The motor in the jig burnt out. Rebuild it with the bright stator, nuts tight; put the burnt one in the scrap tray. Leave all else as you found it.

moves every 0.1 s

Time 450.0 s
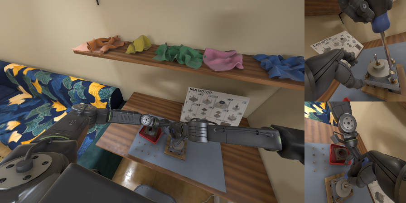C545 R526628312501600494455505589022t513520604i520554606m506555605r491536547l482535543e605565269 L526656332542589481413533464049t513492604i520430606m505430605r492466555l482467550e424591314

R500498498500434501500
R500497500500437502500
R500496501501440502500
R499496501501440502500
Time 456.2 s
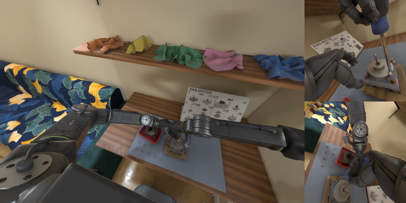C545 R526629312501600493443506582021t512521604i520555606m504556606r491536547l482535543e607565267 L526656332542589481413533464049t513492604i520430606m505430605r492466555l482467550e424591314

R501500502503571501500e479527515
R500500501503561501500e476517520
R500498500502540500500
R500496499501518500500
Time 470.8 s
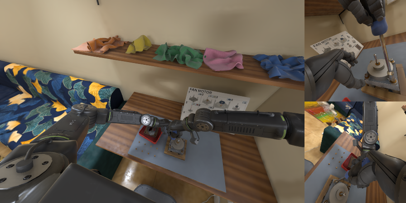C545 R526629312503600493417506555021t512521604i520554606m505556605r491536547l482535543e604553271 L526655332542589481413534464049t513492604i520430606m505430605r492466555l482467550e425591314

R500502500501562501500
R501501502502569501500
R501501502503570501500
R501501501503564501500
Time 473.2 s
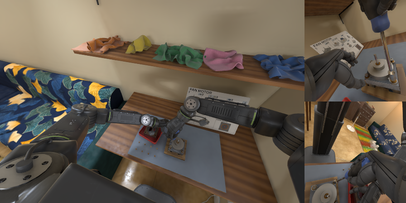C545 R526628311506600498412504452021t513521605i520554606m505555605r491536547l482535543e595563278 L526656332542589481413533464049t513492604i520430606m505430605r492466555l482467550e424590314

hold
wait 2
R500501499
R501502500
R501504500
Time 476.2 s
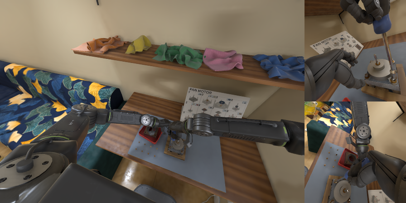C545 R526629311503600492423507563021t513520604i520554605m505555605r491536547l482535543e606559269 L526656332542589481413533464049t513492604i520430606m505430605r492466555l482467550e424591314

R500497501501440502500
R499497501500439502500
R499498499499434502500
R499497497499433502500e476524520
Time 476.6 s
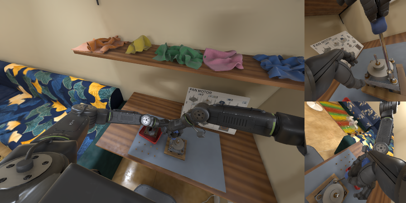C545 R526629312507600495400507500022t513521604i520554605m505555605r491536547l482535543e602559272 L526656332542589481413533464049t513492604i520430606m505430605r492466555l482467550e424591314

R499498497499441503500
R499498497499455502500
R499500498499473501500
R500502498
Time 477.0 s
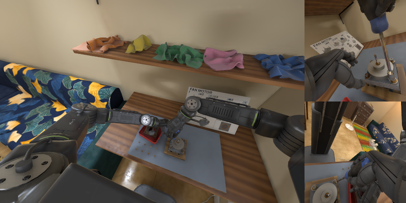C545 R526628312506600498412504453022t513521604i520554605m505555605r491536547l482535543e595564277 L526655332542589481413533463049t513492604i520430606m505430605r492466555l482467550e424590314

R500504498
R501504498500502499500
R500502499500510500500
R500502499500524500500e512496491
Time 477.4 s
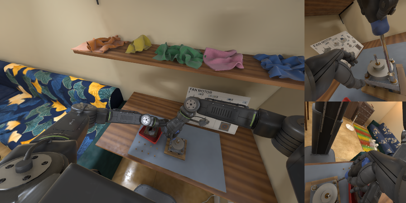C545 R526629312506600497410505456021t513521604i520554605m505555605r491536547l482535543e595564278 L526655332542589481413533464049t513492604i520430606m505430605r492466555l482467550e424590314

R500502500500545499500
R501502500501560499500e527480479
R501502500501565500500
R501502499501564501500
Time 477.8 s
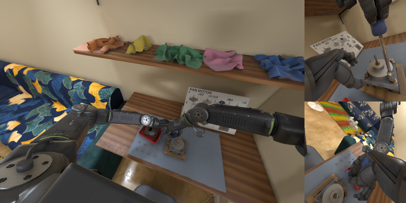C545 R526629313506600495401507508021t513521604i520554605m505556605r491536547l482535543e602559273 L526656332542589481413534464049t513492604i520430606m505430605r492466555l482467550e424591314

R499502498500561502500e515495485
R499502498500561502500
R499502499501564501500e509537487
R500501501502570501500
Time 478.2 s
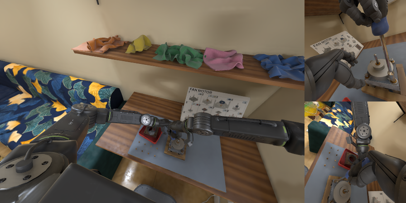C545 R526629312501600492435507575021t512522604i520554605m505556605r491536547l482535543e606560268 L526655332542589481413533464049t513492604i520430606m505430605r492466555l482467550e424590314

R501501502503573501500e488539505
R501501502503567501500e480525515
R500500501503554501500
R499498500502531500500
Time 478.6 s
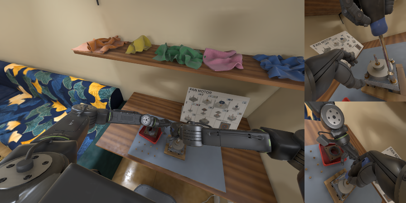C545 R526629313495600496498504600021t512521604i520554605m505555605r491536547l482535543e602570271 L526656332542589481413533464049t513492604i520430606m505430605r492466555l482467550e424591314

R499496500501509500500
R500495499500490500500e505490498
R500495498500475500500e511484493
R500497497500456500500e517476488
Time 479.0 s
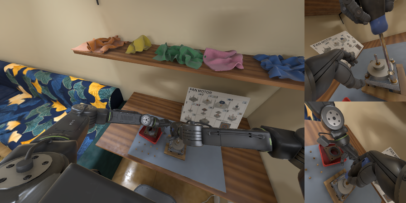C545 R526628313496600495487504599021t513521604i520554605m505555605r491536547l482535543e602569271 L526656332542589481413533464049t513492604i520430606m505430605r492466555l482467550e424591314

R499498497500441500500
R500499497499435500500
R500498498499435501500
R500497499500439502500
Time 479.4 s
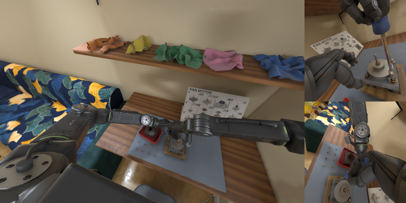C545 R526629312502600492426507567021t513521604i520554605m505556605r491536547l482535543e605558269 L526656332542589481413533464049t513492604i520430606m505430605r492466555l482467550e424591314

R500497500500441502500
R500497500501441502500e490506510
R500497499500436502500
R499497498499432502500e477527519
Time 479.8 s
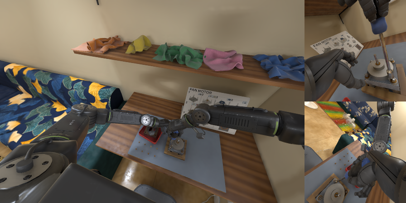C545 R527629312507600495400507506021t513521604i520554605m505556605r491536547l482535543e602557272 L526656332542589481413533464049t513492604i520430606m505430605r492466555l482467550e424591314

R499498497498438502500
R498498497498450502500
R498498498499468502500
R499498498
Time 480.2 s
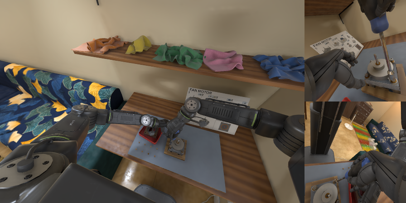C545 R526629312506600497411504454021t513521604i520554605m505556605r491536547l482535543e595563277 L526656332542589481413533464049t513492604i520430606m505430605r492466555l482467550e424591313

R500499498500494500500
hold
hold
hold
R500501499e498498502
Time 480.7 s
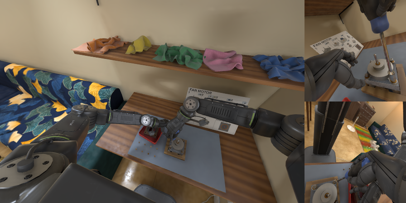C545 R526629312507600497413505452021t513521604i520554605m505556605r491536547l482535543e594564278 L526656332542589481413533464049t513492604i520430606m505430605r492466555l482467550e424591313

R501502498500500499500
R501504498
R501504498500501499500
R500503498500508500500
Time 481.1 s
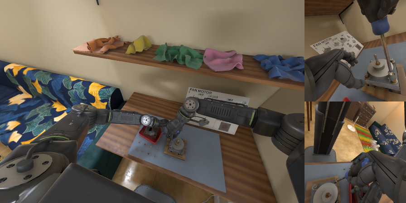C545 R526630312507600497412505452021t513521604i520554605m505555605r491536547l482535543e594563278 L526656332542589481413533464049t513492604i520430606m505430605r492466555l482467550e424591313

R500502499500518500500
R500502500501538500500i500495500e519493486
R501502500501556500500
R501502500501563500500e523475482
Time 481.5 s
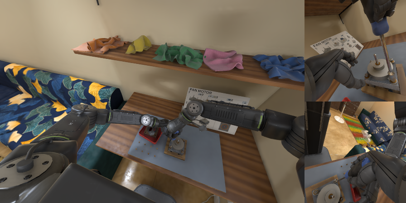C545 R526630312507600496402507484021t513521604i521554606m505556605r491536547l482535543e599561275 L526656332542589481413533464049t513492604i520430606m505430605r492466555l482467550e424591314

R501502500501561501500
R500502499500557501500e509472492
R499502498500555501500e511500489 Le501501500
R499502498500556501500e514529485
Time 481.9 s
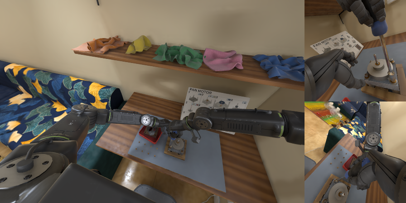C545 R526630312504600492412507548021t513522604i521554606m505556605r491536547l482535543e604553271 L526656332542589481413533464049t513492604i520430606m505430605r492466555l482467550e425591314

R500502500501561501500
R501501502502568501500
R502501502503571501500e488542505
R501501502503565501500e480529514
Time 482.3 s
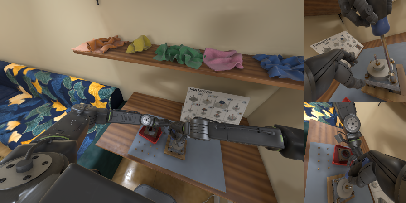C545 R526629313497600492464506593021t513522604i521554606m505556605r491536547l482535543e605566269 L526655332542589481413533463049t513492604i520430606m505430605r492466555l482467550e424590314

R500500501502549500500
R500497500501526500500
R500496500501505500500
R500495499500487500500
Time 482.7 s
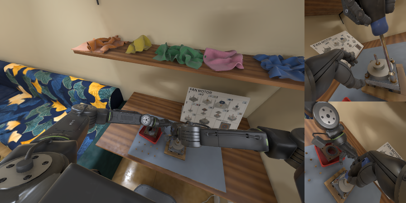C545 R526629313494600495503505600021t513521604i521553606m505556605r491536547l482535543e601570272 L526656332542589481413533464049t513492604i520430606m505430605r492466555l482467550e425591314

R500496498500471499500e514484491
R499498497500453499500e518475488
R499499497500440500500
R500499497499435501500
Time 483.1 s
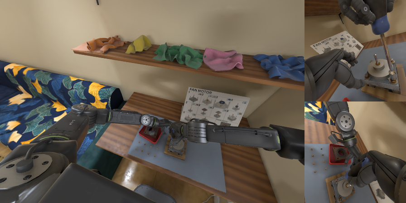C545 R526629312499600493460506592021t513521604i521553606m505556605r491536547l482535543e605564269 L526655332542589481413533464049t513492604i520430606m505430605r492466555l482467550e424591314

R500497498500436501500
R501497499500439502500
R501497500500441502500t502509498i498494498m499493498e491488511
R500497500500440502500
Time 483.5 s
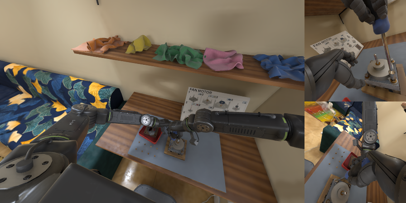C545 R526629311504600492410507544021t513521604i521554606m505556605r491536547l482535543e604554270 L526656332542589481413533464049t513492604i520430606m505430605r492466555l482467550e424591314

R500498499500435502500
R499498498499433502500e476528520
R499498498499440502500
R499498498499453501500
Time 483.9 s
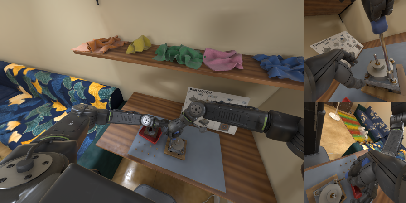C545 R527629312507600496402506483021t514521604i520553606m504555605r491536547l482535543e598562275 L526656332542589481413533464049t513492604i520430606m505430605r492466555l482467550e424591314

R499498498499471501500
hold
Rt500510498m501495498
hold
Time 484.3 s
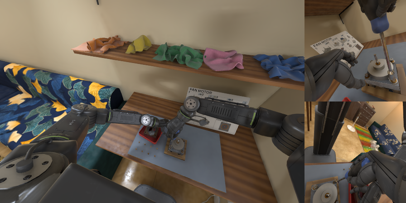C545 R526628311507600497413505452021t513521604i520553606m504555605r491536547l482535543e595563278 L526656332542589481413533464049t513492604i520430606m505430605r492466555l482467550e424591314

hold
R500501499
R500502499t500516496i499492498m500492497
R501504498t501522493i498489496m500490495e499500501
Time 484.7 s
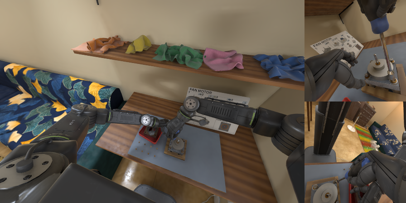C545 R526629312507600497413505452021t513521604i520553606m505555605r491536547l482535543e594564278 L526656332542589481413533464049t513492604i520430606m505430605r492466555l482467550e424591314

R501505498500503500500
R500504499500520500500m499489495
R500503499500538500500e519493486
R500503500500553500500
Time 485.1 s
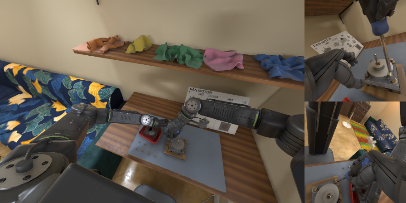C545 R526629312507600496406505467020t513522604i520553606m504555605r491536547l482535543e597562277 L526655332542589481413534464049t513492604i520430606m505430605r492466555l482467550e424590314

R501503500501559500500
R501503501501560500500
R500502500501557501500
R499502499501543502500
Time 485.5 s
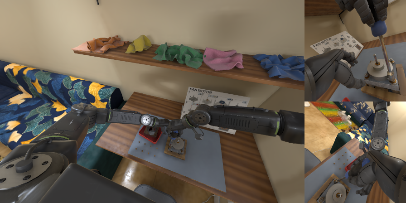C545 R526629313505600493405507531020t513522604i520553606m504555605r491536547l482535543e603553272 L526655333542589481413533464049t513492604i520430606m505430605r492466555l482467550e424590315

R499502499501526502500
hold
hold
hold
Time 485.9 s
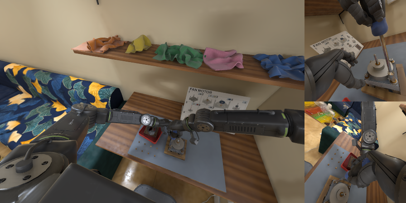C545 R526629312501600493414505551020t513521604i520553605m504554605r491536547l482535543e603550272 L526655332542589481413533464049t513492604i520430606m505430605r492466555l482467550e424590314

R500502498500500500500
hold
hold
R501502499
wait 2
R501502499500516500500
